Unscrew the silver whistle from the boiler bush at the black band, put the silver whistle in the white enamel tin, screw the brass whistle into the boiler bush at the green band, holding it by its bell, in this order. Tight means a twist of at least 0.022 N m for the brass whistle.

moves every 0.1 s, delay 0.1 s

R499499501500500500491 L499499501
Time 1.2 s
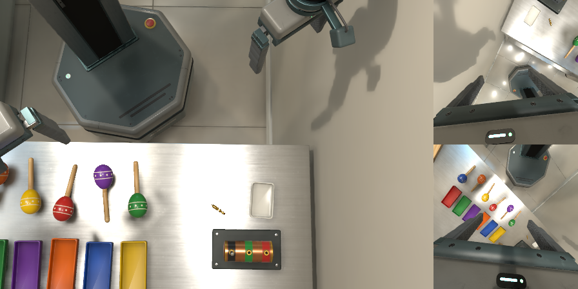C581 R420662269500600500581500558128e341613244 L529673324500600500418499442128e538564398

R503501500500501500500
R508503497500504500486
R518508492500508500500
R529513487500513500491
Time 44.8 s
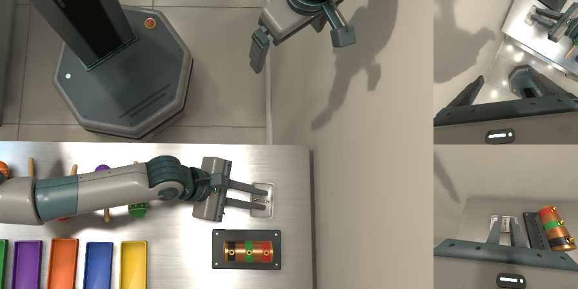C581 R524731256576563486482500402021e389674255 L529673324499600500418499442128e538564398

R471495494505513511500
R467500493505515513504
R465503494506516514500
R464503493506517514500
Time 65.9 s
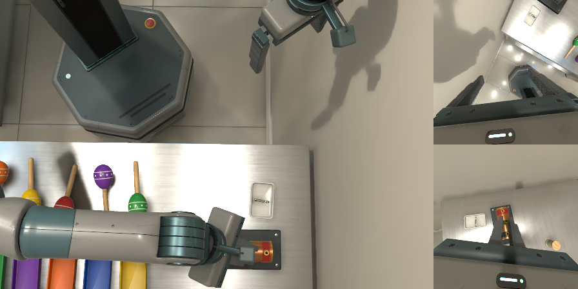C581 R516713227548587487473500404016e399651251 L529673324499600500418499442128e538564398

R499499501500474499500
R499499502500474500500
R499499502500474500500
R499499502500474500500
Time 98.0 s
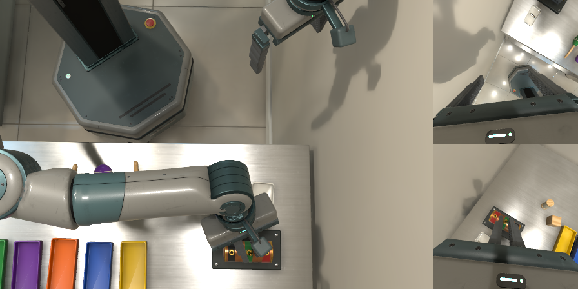C581 R515713227523587456411500454016e414645257 L529673324499600500418499442128e538564398

R499499501500474499500
R499499501500474499500
R498499501500474499500
R498499500500474500500
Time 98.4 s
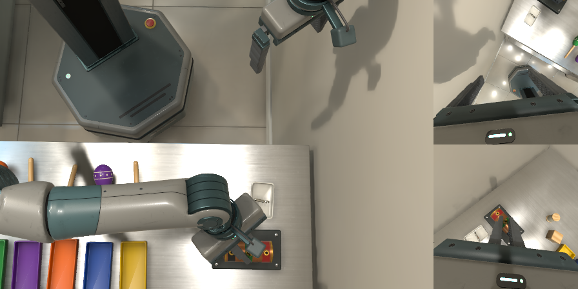C581 R516713227535587464429500430016e406645253 L529673324499600500418499442128e539563398

R499498501501474500500
R500498501501474500500
R499498501500474499500
R499499501500474499500
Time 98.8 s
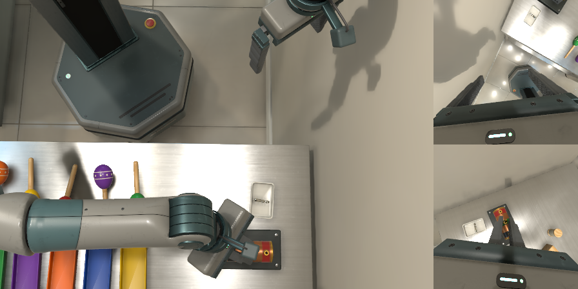C581 R516713227544587477453500412016e401645251 L529673324499600500418499442128e539563398

R498499501500474499500
R499499501500474500500
R498499501500474500500
R499499502500474500500
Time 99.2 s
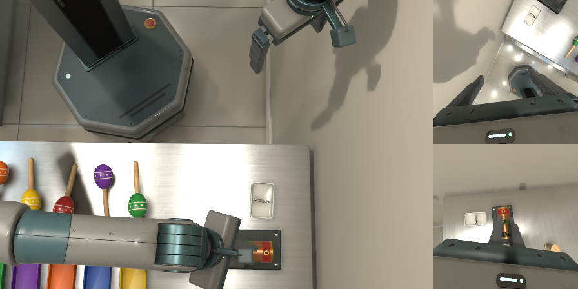C581 R516713227549587490481500402016e399647250 L529673324499600500418499442128e539563398

R499498502500474499500
R499499502500474499500
R499499501500474500500
R499499502500474500500
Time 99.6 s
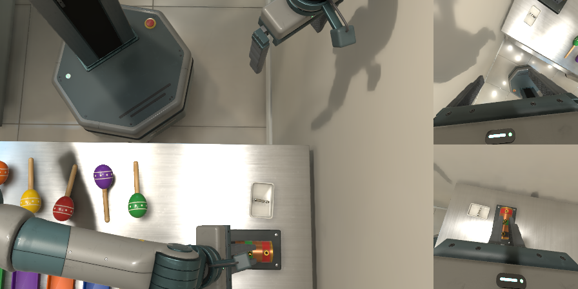C581 R516713228550587505510500401016e402649252 L529673324500600500418499442128e538563398

R499499502500473500500
R499499502499474500500
R499499502499475500500
R498498502499481500500
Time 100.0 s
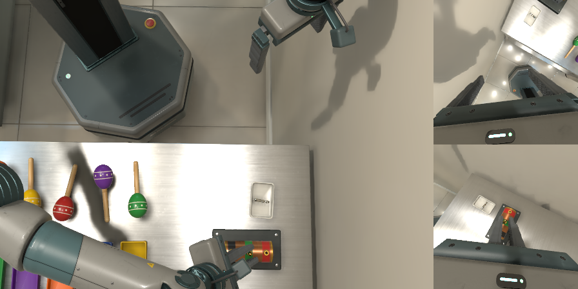C581 R516713228546587520539500408016e412649257 L529673324500600500418499442128e538563398

hold
hold
R497499501500499500484
hold
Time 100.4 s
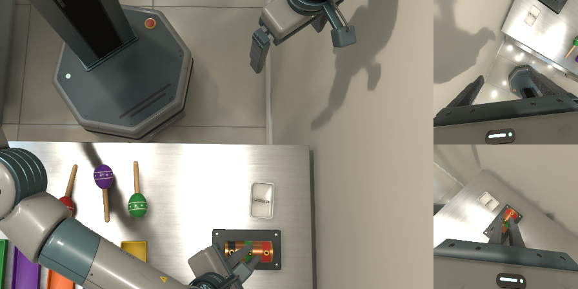C581 R516713228543587525551500414014e417648260 L530673324499600500418499442128e538563398

R498499500
hold
R498499500500502500500
R498499500500508500500
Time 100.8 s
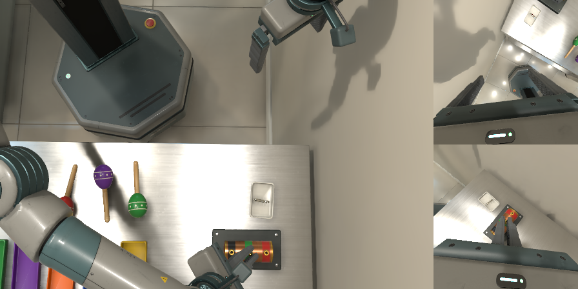C581 R516713228542587526551501414007e417647260 L529673324499600500418499442128e539563398

R498499499500516500500
R498499500500523499500
R498499500500526499500
R498499500500526499500
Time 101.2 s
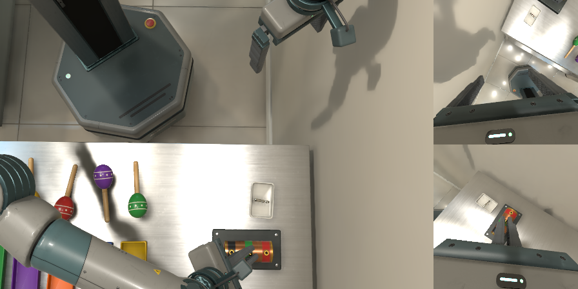C581 R516713228545587520539500408007e410649256 L529673324499600500418499442128e539563398

R498499500500526500500
R498499500501526500500
R498499500501526500500
R498499500501526500500
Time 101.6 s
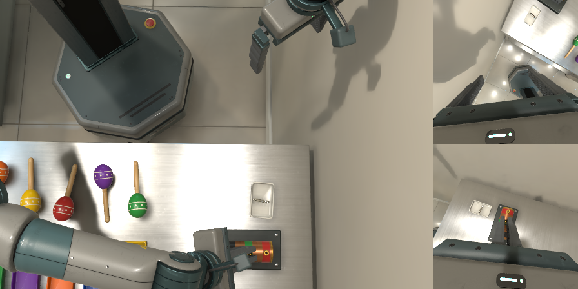C581 R516713228550587503506500400007e400648251 L529673324499600500418499442128e539563398

R498499500501526500500
R498499500501526500500
R498499500501526500500
R498499500500526500500
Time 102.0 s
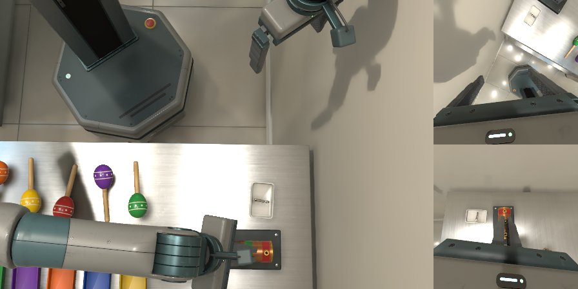C581 R516713228549587490480500402007e399646250 L529673324499600500418499442128e539563398

R498499500500526500500
R498499500501526500500
R498499500501526500500
R498499500501526500500
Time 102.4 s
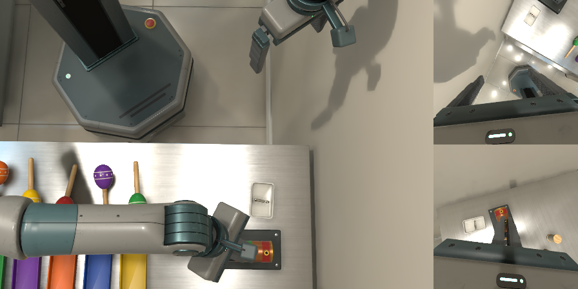C581 R516713227543587474449500414007e403644252 L529673324499600500418499442128e539563398

R498499500500526500500
R498499500500526500500e522497511
R498499501500526499500
R498499501501525499500
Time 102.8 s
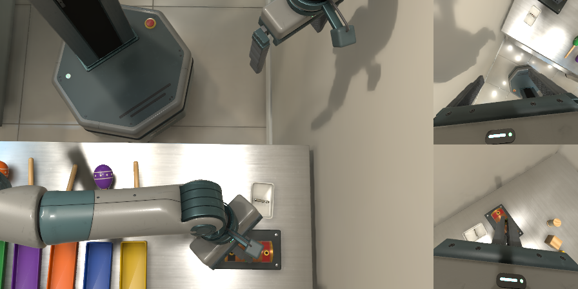C581 R516713227534587464428499430007e408643254 L529673324499600500418499442128e538563398

R498499501501525500500
R498499501501525500500
R497499501500526500500
R498500501500526499500
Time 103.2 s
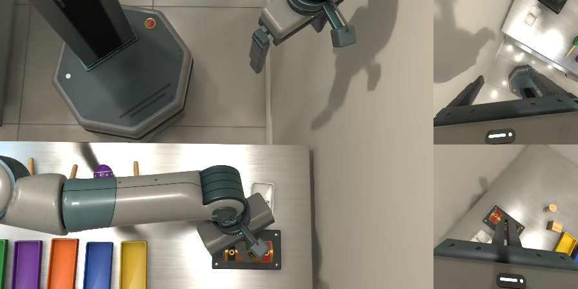C581 R515713227521587455409500457007e418643259 L529673324499600500418499442128e538564398

R498500501500526500500
R498500501500526500500
R498500501500526500500
R498500501500525499500
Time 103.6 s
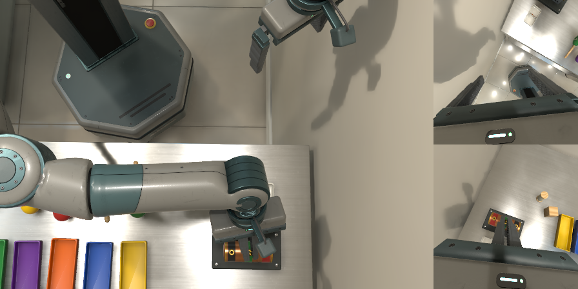C581 R515713227506587450401499487007e428643267 L529673324500600500418499442128e538564398

R498500501500525499500
R498500501500525499500
R498500501500525499500
R498500501500518499500
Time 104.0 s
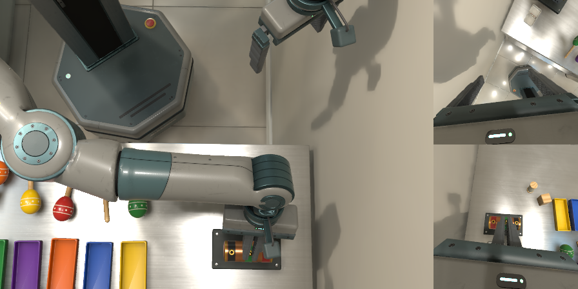C581 R515713227492587451401499516007e439644278 L529673324500600500418499442128e538564398

R498500501500510499500
hold
hold
hold
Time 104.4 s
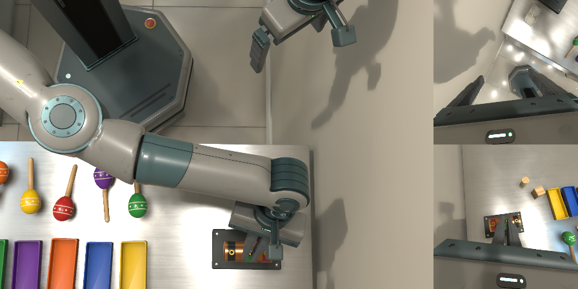C581 R515713227486587452404500529007e443644282 L529673324499600500418499442128e538564398

hold
R499500501500499500510
R499500501500499500509
R498499501
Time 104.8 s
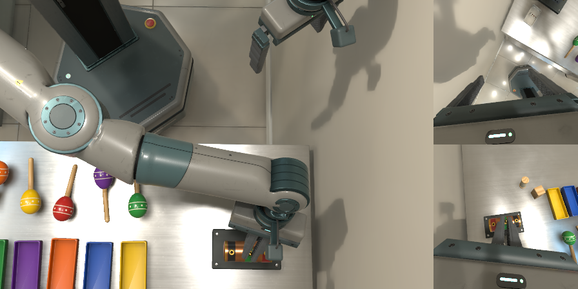C581 R515713227486587452404500528017e443644283 L530673324499600500418499442128e538564398

hold
R497498500500496499500
R498498500500489499500
R498499500500481500500
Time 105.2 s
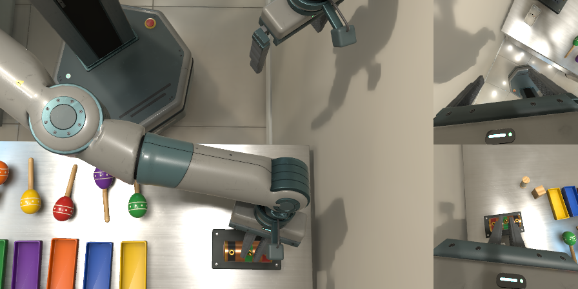C581 R515713227487587452403500526016e440644280 L530673324499600500418499442128e538564398

R498499501500476500500
R498499501501474500500
R498498501501474500500
R499499501501474500500
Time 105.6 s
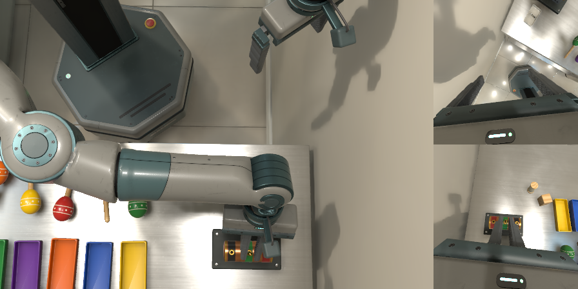C581 R515713227500586450400500500016e429644269 L529673324499600500418499442128e538564398

R499499501500474500500
R499499501500474500500
R499499501500474499500
R498499501501474499500
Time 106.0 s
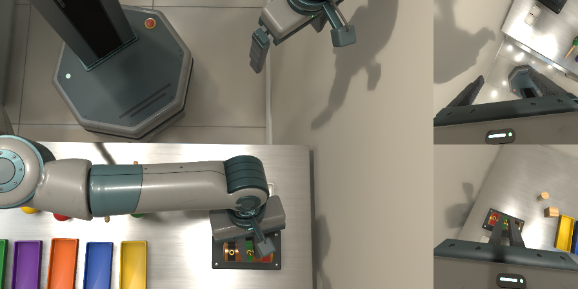C581 R515713227514586452404499471016e420643261 L530673324499600500418499442128e538564398

R498499501501474499500
R499499501501474500500
R499498501500474500500
R499498501500474500500
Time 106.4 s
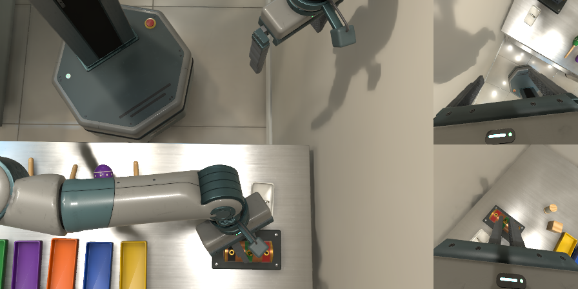C581 R515713227528587459417500444016e411643255 L529673324499600500418499442128e538564398

R499499500500474500500
R499499501500474499500
R499499501500474499500
R499498501500474499500
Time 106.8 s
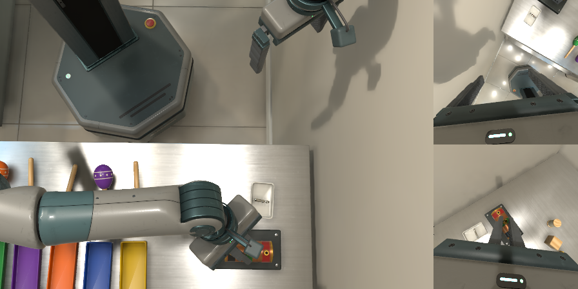C581 R516713227539587468437500422016e404644252 L529673324499600500418499442128e538564399

R499498501501474500500
R499499501501474500500
R499499501500474500500
R499499501500474499500
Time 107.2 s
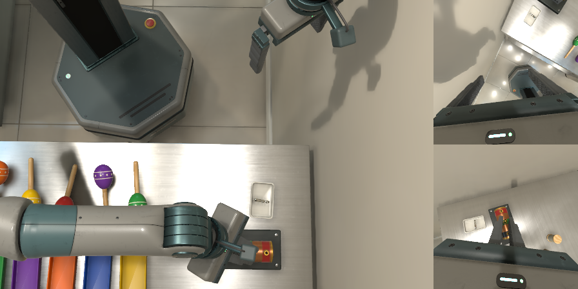C581 R516713227545587480460500409016e401644251 L529673324499600500418499442128e538564398

R499498501500474499500
R499499501500474499500
R499499502500474500500
R499499502500474500500
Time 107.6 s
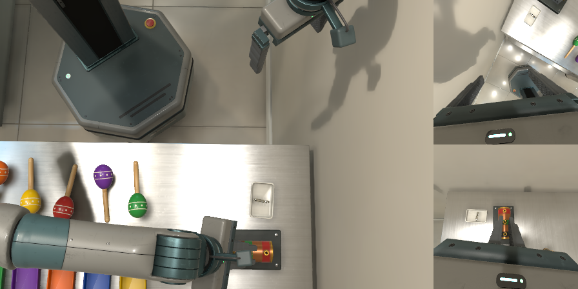C581 R516713227550587496492500400016e400647251 L529673324499600500418499442128e538564398

R499498502500474500500
R499498502500474499500
R499499502500474499500
R498499501499474500500
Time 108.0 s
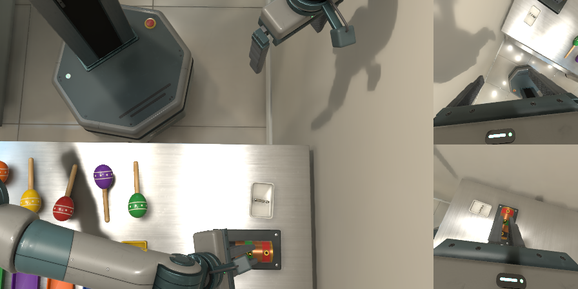C581 R516713228549587511521501402016e405649253 L529673324500600500418499442128e538564398

R498499502499474500500
R498499502499477500500
hold
R498499502500493500500
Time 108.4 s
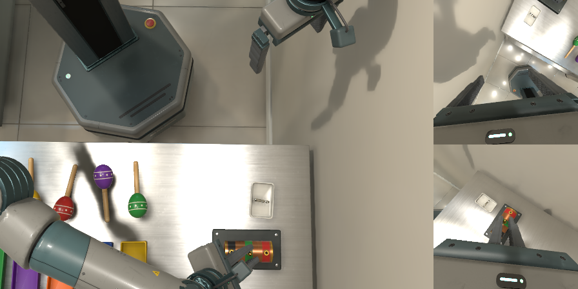C581 R516713228544587524548500412016e415648259 L529673324500600500418499442128e538564398

hold
R497498501500500500484
hold
hold
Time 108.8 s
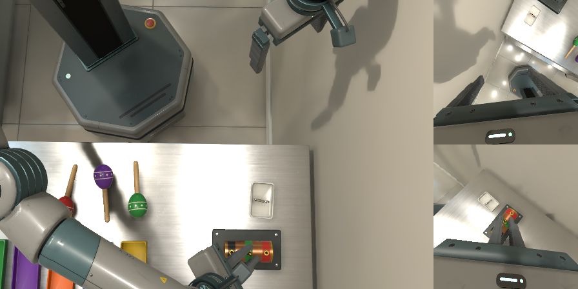C581 R516713228543587526551501414007e417648260 L529673324500600500418499442128e538564399

hold
R499499500499504500500
R499499500499512500500
R499499500500519500500
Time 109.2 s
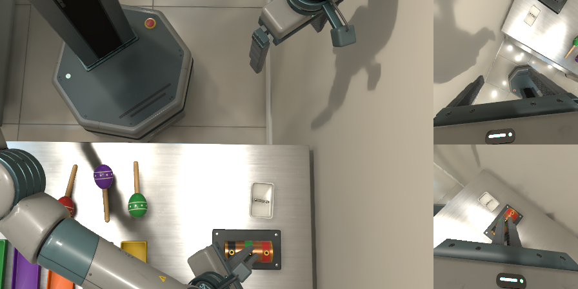C581 R516713228543587524547500412007e414648258 L529673324499600500418499442128e538564398

R498499500500524499500
R498499500500526499500
R498499500500526500500
R498499500501526500500
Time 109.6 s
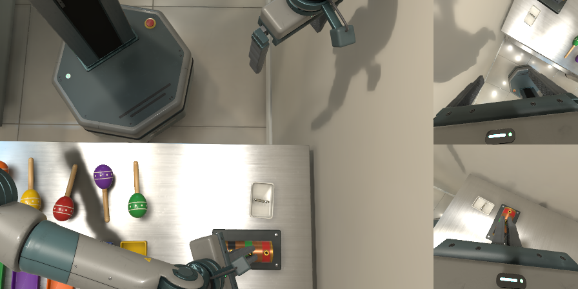C581 R516713228549587510521499402007e403649252 L529673324499600500418499442128e538564398

R499499500501526500500
R499499500501526500500
R499499500501526500500
R498499500501526500500
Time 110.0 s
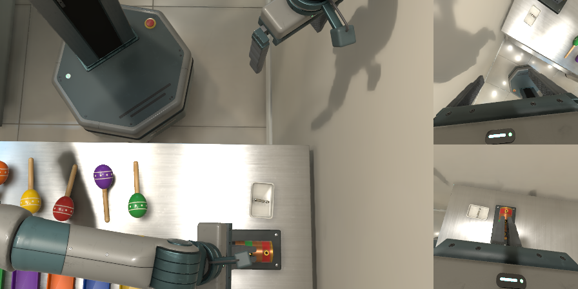C581 R516713228550587497495500400007e400647251 L529673324499600500418499442128e538564398

R498499500501526500500
R498499500500526500500
R498499500500526500500e511491503
R498499500501526500500
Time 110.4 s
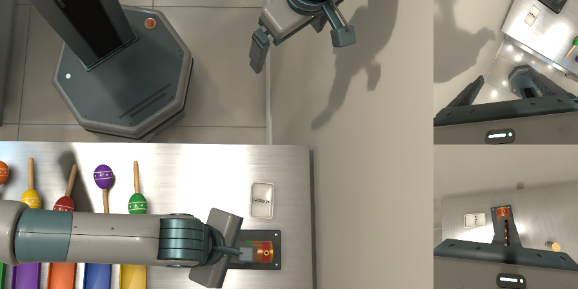C581 R516713227546587481462499407007e400643250 L529673324499600500418499442128e538564398

R498499500501526500500
R498499500501526500500
R498499500500526500500
R498499500500526500500
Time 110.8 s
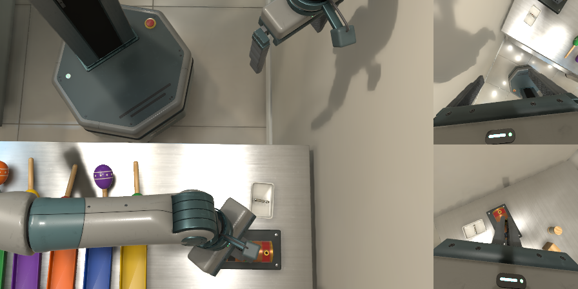C581 R516713227538587468437500423007e405641252 L530673324499600500418499442128e538564399

R498499500500525500500
R498499500501525499500
R498499500501526499500
R498499501500526499500
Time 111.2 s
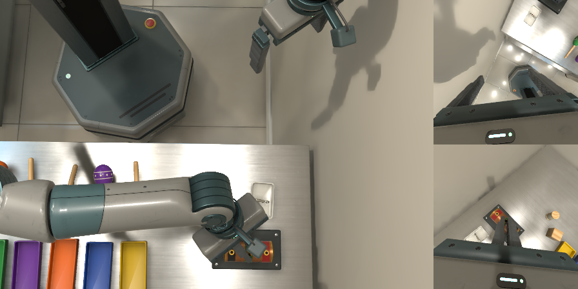C581 R515713227528587459417500444007e412641256 L530673324499600500418499442128e538564399

R498499501500526500500
R498499501500526500500
R498499501500526500500
R498499501500526499500
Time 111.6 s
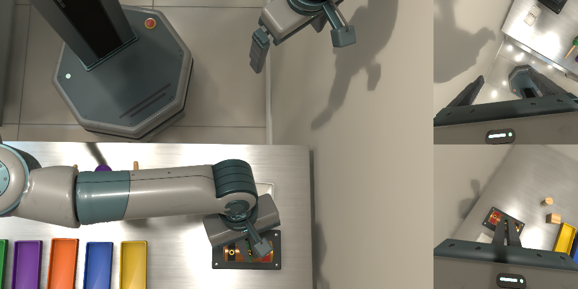C581 R515713227513587452404499472007e421642262 L529673324499600500418499442128e538564399

R498499501500525499500
R498499501500525499500
R498499501500525500500
R498499501500526500500
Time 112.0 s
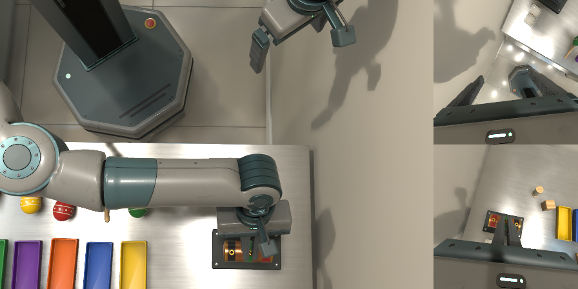C581 R515713227499587450400500501007e431643270 L529673324500600500418499442128e538564399

R498499501500526499500
R498499501500522499500
R498499501500514499500
hold
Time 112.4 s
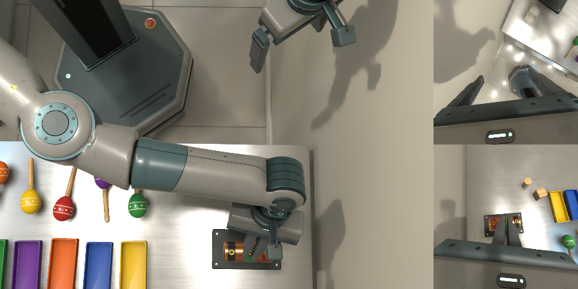C581 R515713227486587452404499527007e442643282 L530673324499600500418499442128e538564398

hold
hold
hold
R498499501500500500510
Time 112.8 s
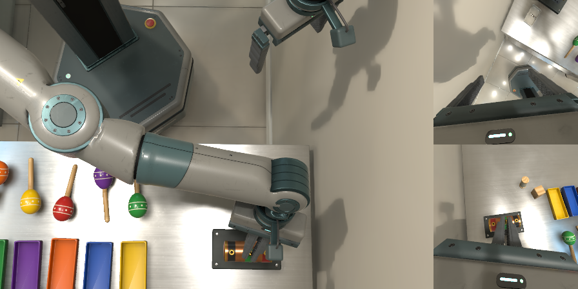C581 R515713227485587452404500528007e443643283 L529673324500600500418499442128e538564398

R498499501500500500509
hold
hold
R497499501500499499500
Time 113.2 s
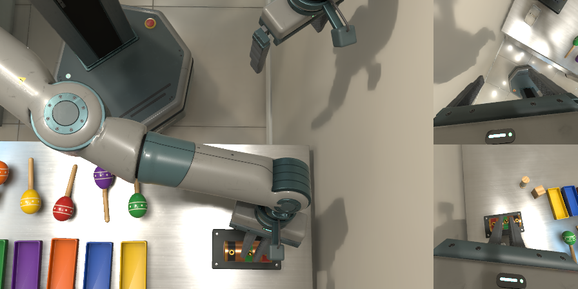C581 R515713227485587452404499528016e443643283 L530673324499600500418499442128e538564399

R498499500500492499500
R498499500500484499500
R498499500500478500500
R497498501500475500500
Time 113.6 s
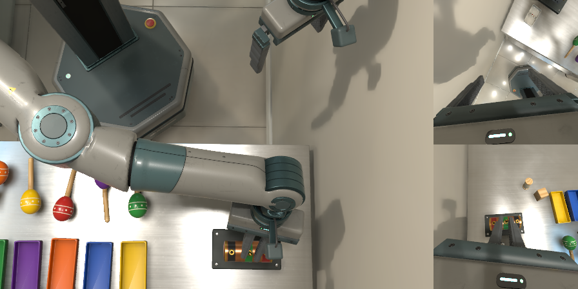C581 R515713227492586450401500515016e436643275 L530673324499600500418499442128e538564399

R498498501500474500500
R498498501500474500500
R499499501501474500500
R499499501501474500500
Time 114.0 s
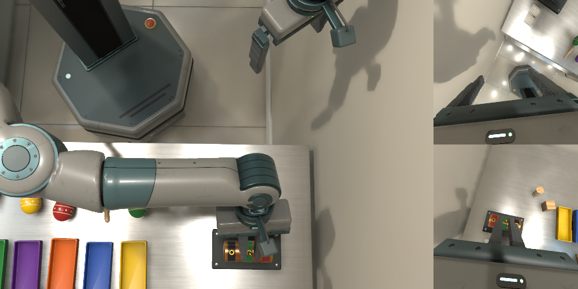C581 R515713227507586450401500485016e426642265 L529673324499600500418499442128e538564399

R499499501501474500500
R499499501501474499500
R499499501500474499500
R499499501500474499500
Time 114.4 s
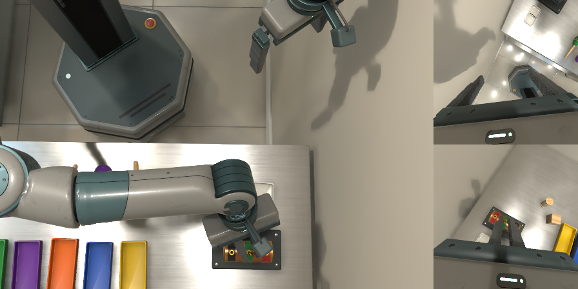C581 R515713227522587455410500457016e416642258 L529673324499600500418499442128e538564399

R499499501500474500500
R498499501500474500500
R499499501500474500500
R499499501501474500500
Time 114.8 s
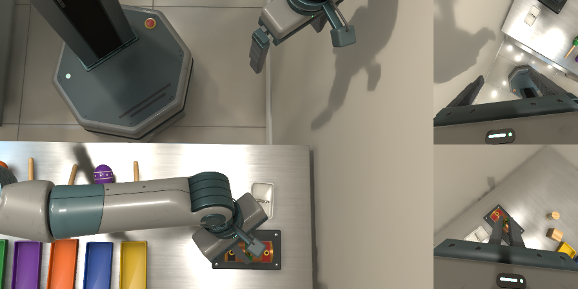C581 R516713227534587463426499432016e408642254 L529673324499600500418499442128e538564399

R499499500501474500500
R499498501501474499500
R499498501500474499500
R499498501500474499500e488503496
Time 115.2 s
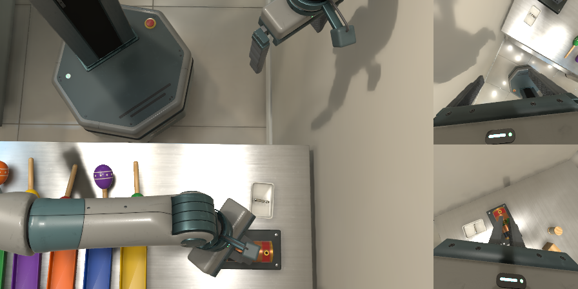C581 R516713227543587475450500414016e402643251 L529673324499600500418499442128e538564399

R499499501500474499500
R499499501500474500500
R499499501500474500500
R499498501500474500500
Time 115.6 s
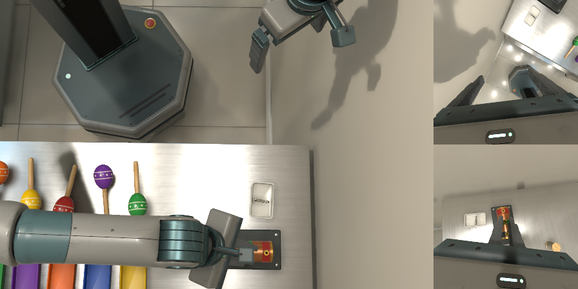C581 R516713227548587489477500403016e400644250 L529673324499600500418499442128e538564398

R499499501500474499500
R499498501500474499500
R498499502500474499500
R498499502500474500500
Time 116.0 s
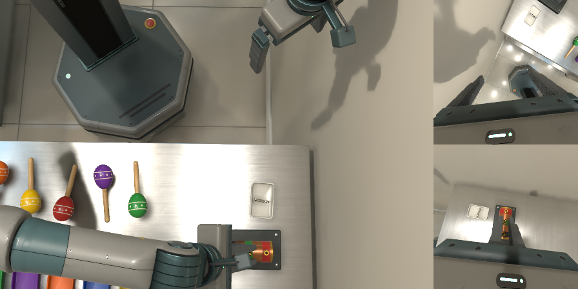C581 R516713227550587504506500400016e401647251 L529673324500600500418499442128e538564398

R499499502500474500500
R500498502499474500500
R499499501499474500500
R498499502499474500500
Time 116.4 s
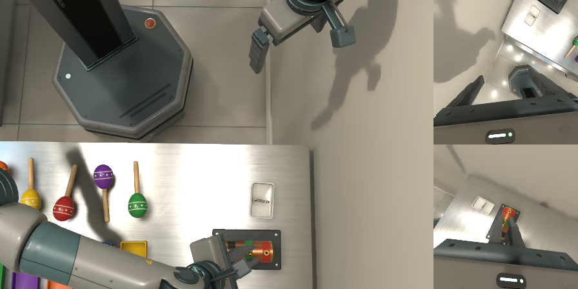C581 R516713228546587518535500407016e408648255 L529673324500600500418499442128e538563398

R498499502500481499500
hold
hold
R497498502500499500484
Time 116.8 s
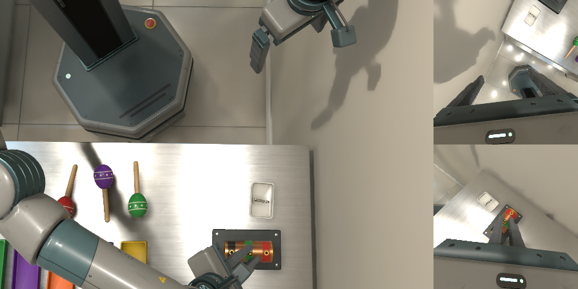C581 R516713228543586526550500414016e416647259 L530673324499600500418499442128e538563398

hold
hold
hold
R499499500499501500500
R499499500499508500500
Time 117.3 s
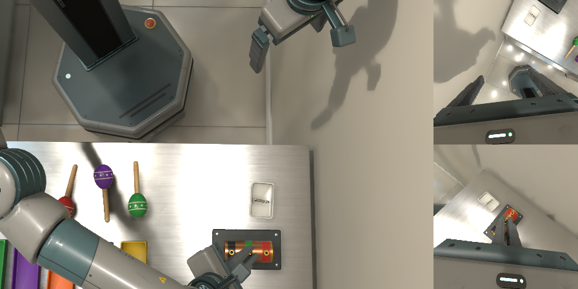C581 R516713228543586526551501414007e416647259 L529673324499600500418499442128e538564398

R499499500499516500500
R499498500500523500500
R499498500500525500500
R499498500501526500500
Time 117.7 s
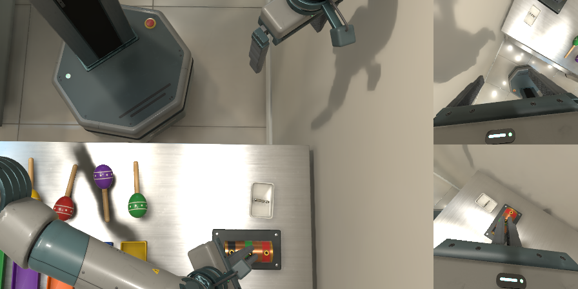C581 R516713228546587519539500408007e410648255 L529673324499600500418499442128e538564398

R499499500500526500500
R499499500500526499500
R499499500500526500500
R499499500501526500500
